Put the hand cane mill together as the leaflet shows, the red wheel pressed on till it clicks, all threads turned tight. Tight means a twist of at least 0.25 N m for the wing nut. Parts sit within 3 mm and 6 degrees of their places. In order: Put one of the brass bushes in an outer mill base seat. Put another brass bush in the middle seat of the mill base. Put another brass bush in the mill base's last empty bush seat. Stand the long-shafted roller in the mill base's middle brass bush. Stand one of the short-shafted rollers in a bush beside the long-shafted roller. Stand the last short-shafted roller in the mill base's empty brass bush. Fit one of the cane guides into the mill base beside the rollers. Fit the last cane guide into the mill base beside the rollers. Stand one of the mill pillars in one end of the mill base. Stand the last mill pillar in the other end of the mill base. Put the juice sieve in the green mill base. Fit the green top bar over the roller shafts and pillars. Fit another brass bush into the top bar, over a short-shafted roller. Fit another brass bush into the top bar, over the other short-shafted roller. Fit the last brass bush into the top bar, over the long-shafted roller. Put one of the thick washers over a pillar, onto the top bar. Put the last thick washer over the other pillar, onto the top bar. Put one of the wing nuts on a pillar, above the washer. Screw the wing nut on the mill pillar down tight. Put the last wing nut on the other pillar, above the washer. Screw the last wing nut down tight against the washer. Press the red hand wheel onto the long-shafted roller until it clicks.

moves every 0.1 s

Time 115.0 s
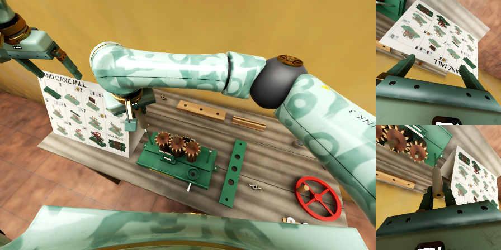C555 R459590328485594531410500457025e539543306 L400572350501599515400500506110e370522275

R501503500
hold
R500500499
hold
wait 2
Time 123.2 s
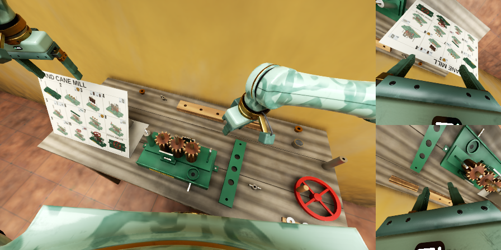C555 R538601318492598516410500457046e609549289 L400572350501599515400500506110e370522275

R557507493497500498500
R555507493497500498500
R555507492497500498500
R556507492497500498500
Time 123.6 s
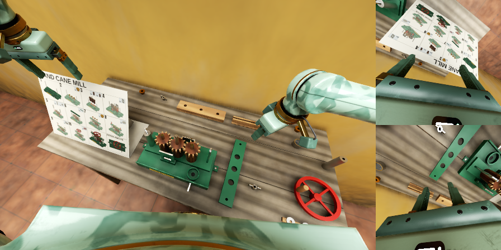C555 R562604315494599513410500457046e624547271 L400572350501599515400500506110e370522275

R556507492
R555507492498500499500
R555506493497500498500
R555506493497500498500
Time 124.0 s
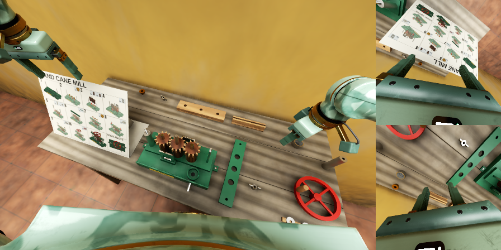C555 R586607312496599509410500457046e633544253 L400572350501599515400500506110e370522275

R555506493497500498500
R555506492497500499500
R555506492497500499500
R554507492498500498500
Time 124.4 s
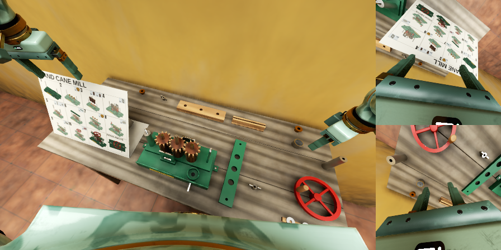C555 R610610309497600505410499457046e636541241 L400572350501599515400500506110e370522275

R553507493498500498500
R554508493497500498500
R554511493
R552515493498500499500
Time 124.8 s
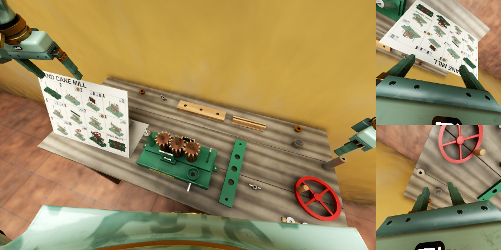C555 R634615306499600502410500457046e636539236 L400572350501599515400500506110e370522275

R544519493498500499500
R532523495498500499500
R519522498
R507517499
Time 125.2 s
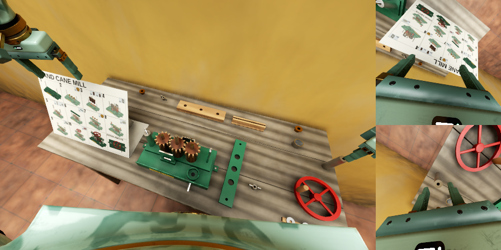C555 R646624304499600500410499457046e636542238 L400572350501599515400500506110e370522275

R501511500
R499506500
R499502500
hold
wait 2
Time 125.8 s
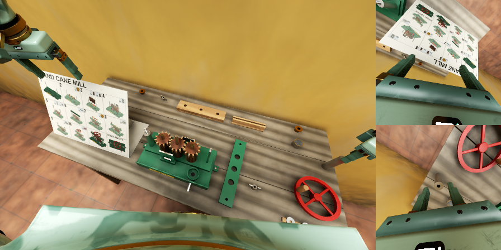C555 R646626304500600500410500457046e636543239 L400572350501599515400500506110e370522275

hold
hold
R499507501500500499492
R498514502
R499518502
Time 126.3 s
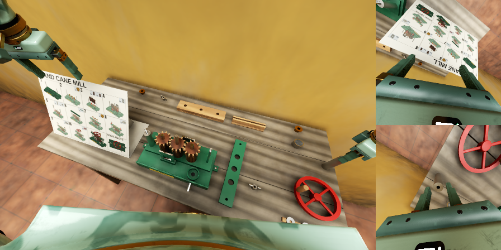C555 R646630305501600500410500457038e635544240 L400572350501599515400500506110e370522275

R499519500
R500517499
R500513499
R500507500
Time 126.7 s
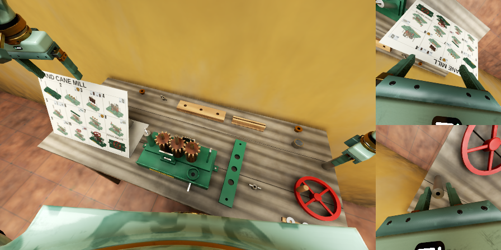C555 R646637305501600500410500457038e635547243 L400572350501599515400500506110e370522275

hold
hold
R500499499500500500482
hold
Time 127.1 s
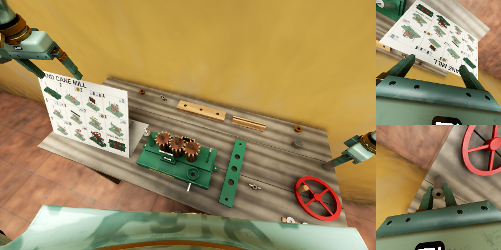C555 R646637305501600500410500457025e635547243 L400572350501599515400500506110e370522275

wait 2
R499498500
R498490500
R495479500
R482470500
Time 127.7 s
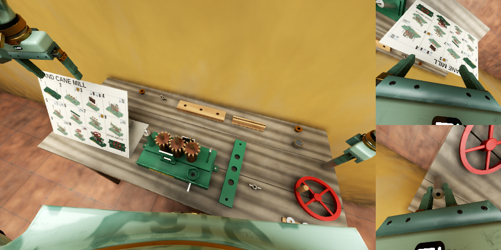C555 R645633305501600500410501457026e635545241 L400572350501599515400500506110e370522275

R467466500
R457469501500500500500
R452473501
R450477500
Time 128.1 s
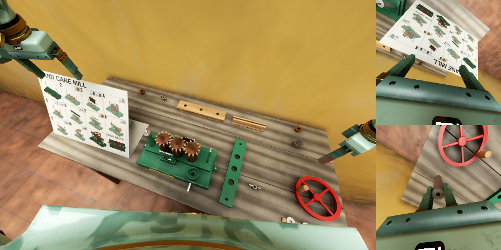C555 R628620305501600500410501457026e636541238 L400572350501599515400500506110e370522275

R449479500
R448480501500500500500
R447481501e498501516
R447481500
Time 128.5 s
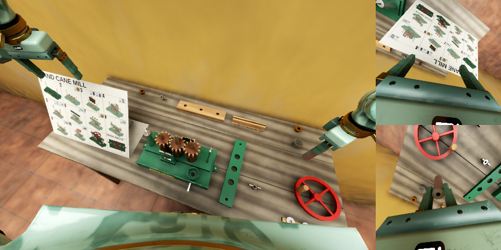C555 R605611305501600500410501457026e635542242 L400572350501599515400500506110e370522275

R447481500
R447481500
R448481501
R447481501501500501500
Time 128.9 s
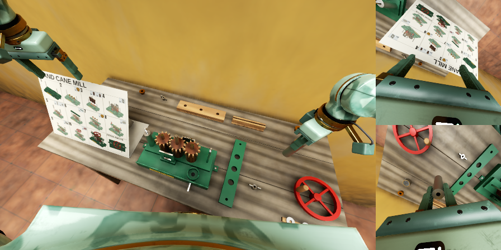C555 R583603305501600500410501457026e632544254 L400572350501599515400500506110e370522275

R447481501
R448481500
R448481500
R448481500
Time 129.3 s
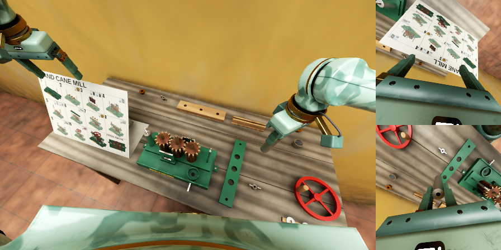C555 R560595306501600500410501457026e624543273 L400572350501599515400500506110e370522275

R448481500
R448482500
R447483500
R446486500
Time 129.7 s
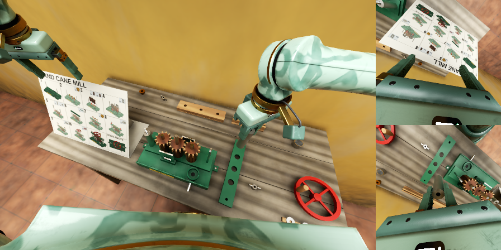C555 R538588306501600500410501457026e607537291 L400572350501599515400500506110e370522275

R448491500
R458501499
R469511499
R484514500
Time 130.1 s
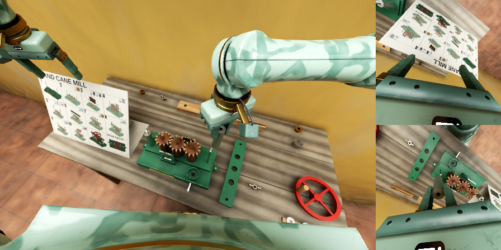C555 R519588306501600500410501457026e591534302 L400572350501599515400500506110e370522275

R496512500e497514501
R501508500
R501504499
hold
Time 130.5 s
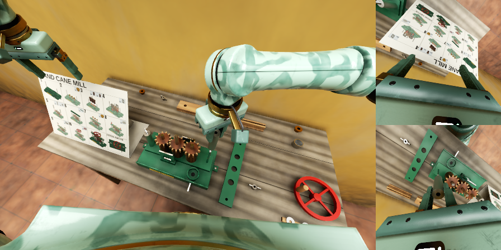C555 R518592306500600500410500457026e589538302 L400572350501599515400500506110e370522275

R500500500
hold
hold
hold
R500502499
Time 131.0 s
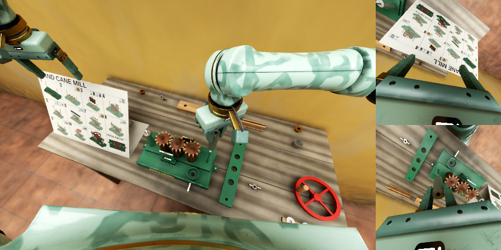C555 R518592306500600500410500457026e590539302 L400572350501599515400500506110e370522275

R501505500499500500500
R501507500
R501507500
R500506499
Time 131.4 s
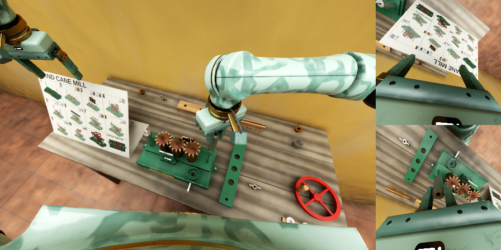C555 R518595306500600499410500457026e590541302 L400572350501599515400500506110e370522275

R500505499
R500503499
hold
hold
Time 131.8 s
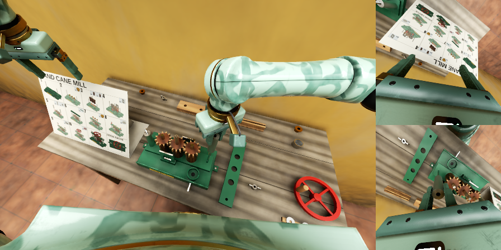C555 R518597306500600499410500457026e590542302 L400572350501599515400500506110e370522275

R498502499501500498500
R496505498501499497500
R497506499501499497500
R499505499
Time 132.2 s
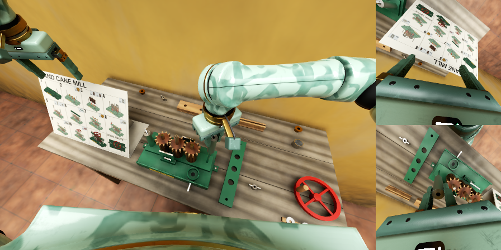C555 R517599306505600500410504456026e587542303 L400572350501599515400500506110e370522275

R500504499
R500504499
R501505500499501503500
R503506501498501504500
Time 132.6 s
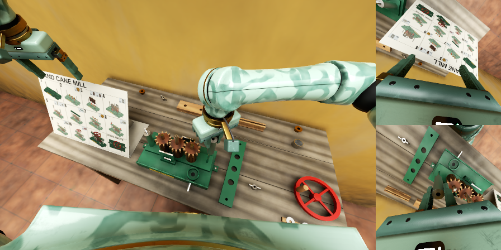C555 R518601306503600500410503457026e588544303 L400572350501599515400500506110e370522275

R503504501499500503500
hold
hold
hold
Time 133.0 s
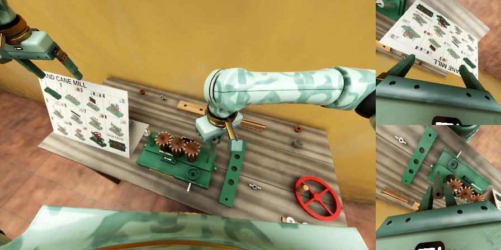C555 R518602306500600498410499457026e590546301 L400572350501599515400500506110e370522275

R500506499
R499515499500500500500
R499524499e499522497
R500529499e499526495
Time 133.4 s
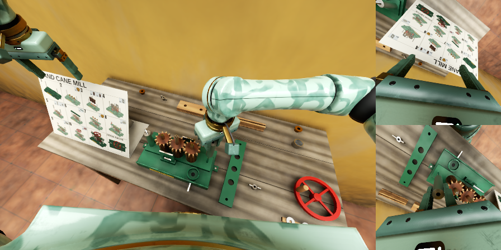C555 R518608306500600498410500457026e589551301 L400572350501599515400500506110e370522275

R500532499e499526493
R500531499e499524492
R500527498
R500521499
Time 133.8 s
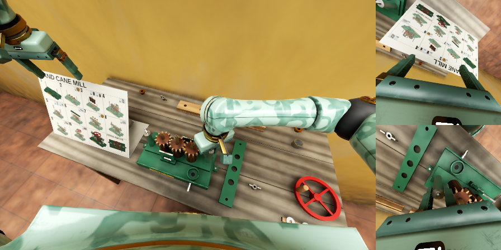C555 R518622306500600498410500457026e589561298 L400572350501599515400500506110e370522275

R500514499
R500508499
R500504499
R500502499
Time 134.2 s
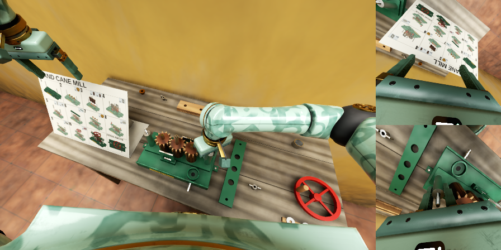C555 R518626306500600498410500457026e589564296 L400572350501599515400500506110e370522275

hold
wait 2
R500500499499500500513
hold
R500500499500500500500
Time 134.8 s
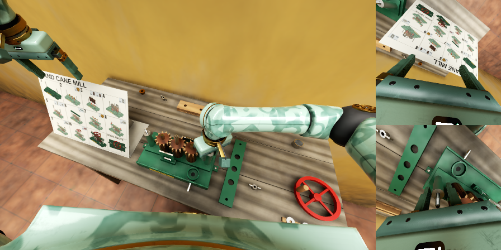C555 R518627306500600498410499457039e589565296 L400572350501599515400500506110e370522275

hold
R500495500
R500485500
R501474500
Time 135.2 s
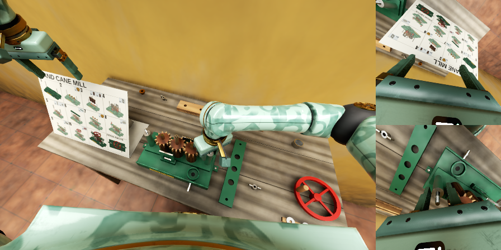C555 R518624306500600498410499457039e589563297 L400572350501599515400500506110e370522275

R502464501
R507458502500497500500
R516454504500493500500e515469501
R527460506500489500518e524475493
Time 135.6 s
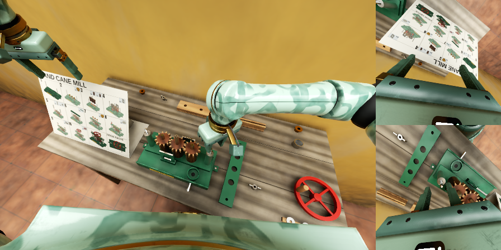C555 R522606307500600499412499452039e593550299 L400572350501599515400500506110e370522275

R537471509499485500500e532484485
R543483510499482500500e535493479
R545494510500481500500e534502475
R545501510500481500500
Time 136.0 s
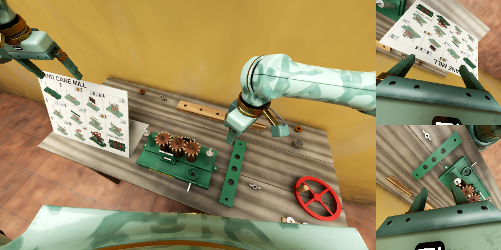C555 R539598311500600499427499432057e607547290 L400572350501599515400500506110e370522275

R545506510500481499500
R545509510500482499500
R544510509500482500500
R544510509500481500500
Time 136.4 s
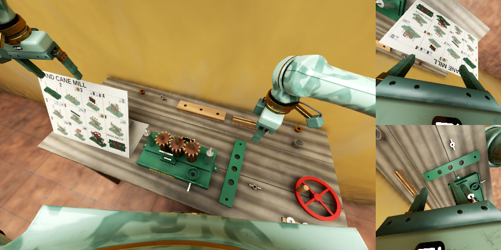C555 R558601315500600499448499414057e619550278 L400572350501599515400500506110e370522275

R544510509500481500500
R544510510500482500500
R544511510500482500500
R544511509500481500500
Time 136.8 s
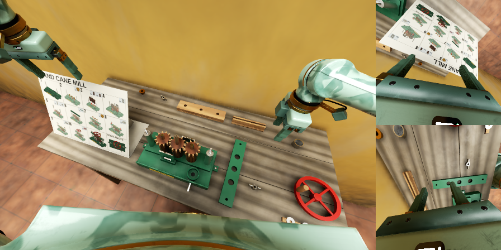C555 R577606320500600499474499404057e626552267 L400572350501599515400500506110e370522275

R543510509500481500500
R543510509500481500500
R544510510500481500500
R543512510500482500500
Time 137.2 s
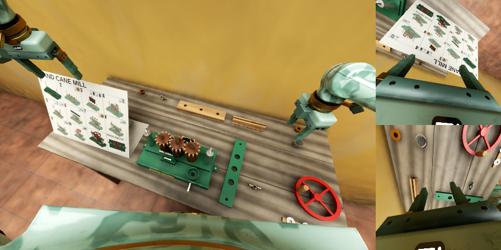C555 R596610324500600499502499400057e629552260 L400572350501599515400500506110e370522275

R544516509500482500500
R543521509501481500500
R542527509501482500500
R536534507500484500500
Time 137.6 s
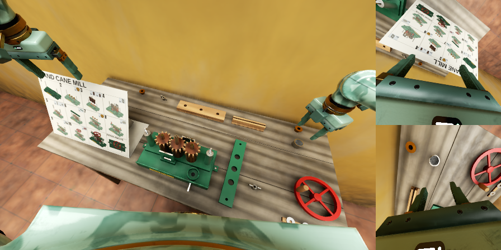C555 R615619328500600499529499404057e629555259 L400572350501599515400500506110e370522275

R529541506500487500500
R520542504501490500500
R511539502501494500500
R504530500
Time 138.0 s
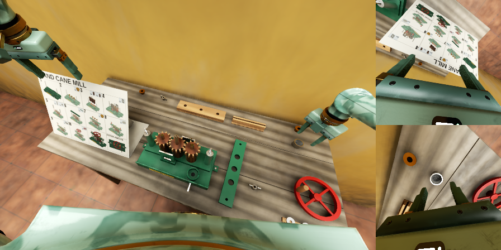C555 R625637330500600499543499410057e625563261 L400572350501599515400500506110e370522275

R499520500
R498511500
R499505500
R500502500
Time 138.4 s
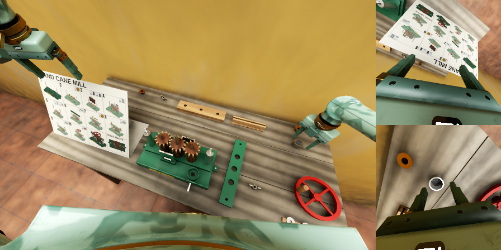C555 R625643330500600499543499410057e623566262 L400572350501599515400500506110e370522275

hold
R499500500
hold
hold
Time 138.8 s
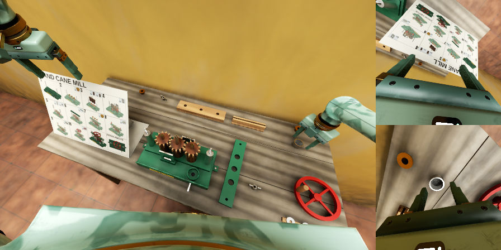C555 R625643330500600499543499410057e623566262 L400572350501599515400500506110e370522275

hold
R500506502501500500496
R501512504
R500513502
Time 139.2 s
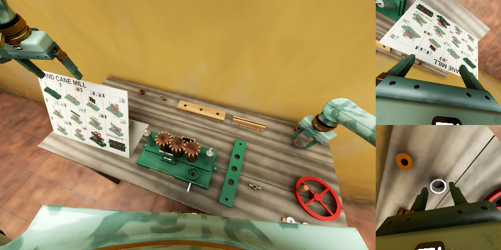C555 R625646331500600500543500410053e622567263 L400572350501599515400500506110e370522275

R500511501
R500507500
hold
R500500499
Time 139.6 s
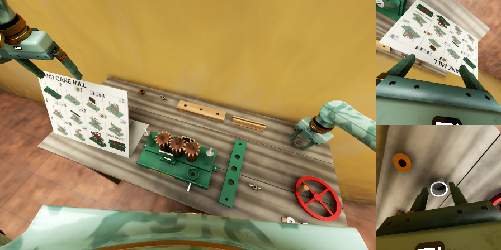C555 R625649332500600500543500410053e621569264 L400572350501599515400500506110e370522275

R500500499500500500460
R500499499500500500460
R500499500500500500462
hold
R500498500
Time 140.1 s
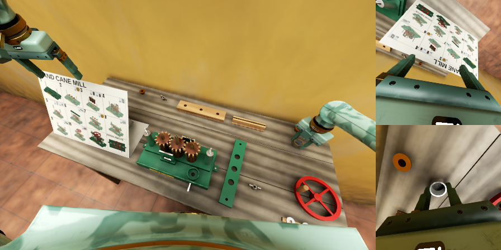C555 R625649332500600500543500410038e621569264 L400572350501599515400500506110e370522275

R500490500
R500479500
R497465499500499500500
R492454498500498501500
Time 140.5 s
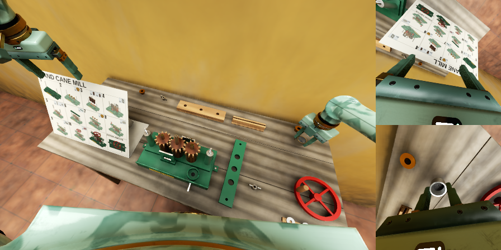C555 R625640331500600501543500410038e624565262 L400572350501599515400500506110e370522275

R484451495500496501500
R477453493500494501500
R469459490500492502500
R462464489501490502500
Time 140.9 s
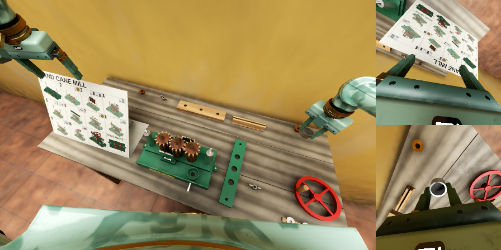C555 R615621328499600501551502414038e629557257 L400572350501599515400500506110e370522275

R456472487501489502500
R453478486501488503500
R451483485500488503500
R449487484501488503500
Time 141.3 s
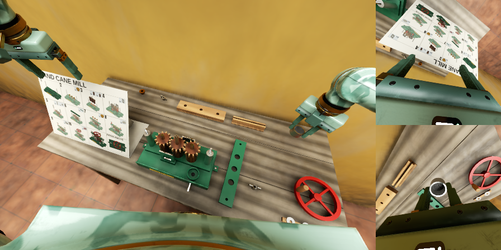C555 R596611323496600503565505424038e630554256 L400572350501599515400500506110e370522275

R448489484501487503500
R449489485501487503500
R448489485501487503500
R448489484501487503500
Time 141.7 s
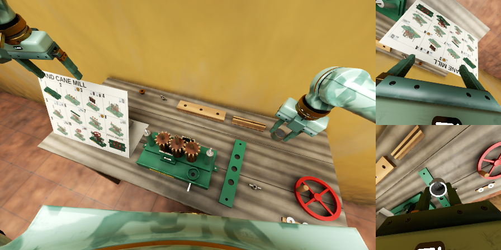C555 R573606316492600504578509438038e627556262 L400572350501599515400500506110e370522275

R449489484501487502500
R449489484501488502500
R449489485501488503500
R449489485501487503500
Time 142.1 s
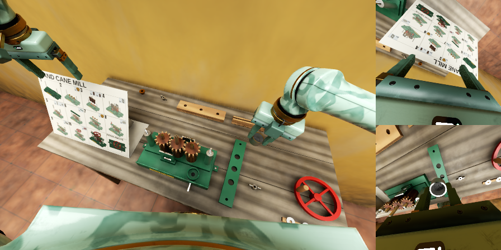C555 R551601309488599504588512453038e620558273 L400572350501599515400500506110e370522275

R449489484502487503500
R449490484502488503500
R449494484501488503500
R449499484501487502500
